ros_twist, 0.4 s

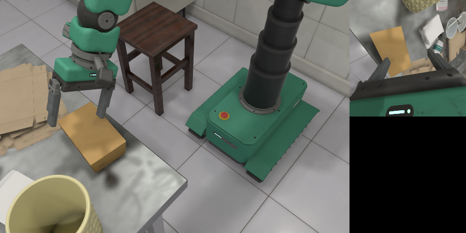R 811 -52 108, 50 2 -86, 86 -13 50, 99. Camera 952 362 612, -43 -42 -80, -68 74 -2

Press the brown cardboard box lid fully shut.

twist: {linear: {x: -0.042, y: -0.002, z: 0.154}, angular: {x: 0.00, y: 0.00, z: 0.00}}
gripper: {position: 0.110}
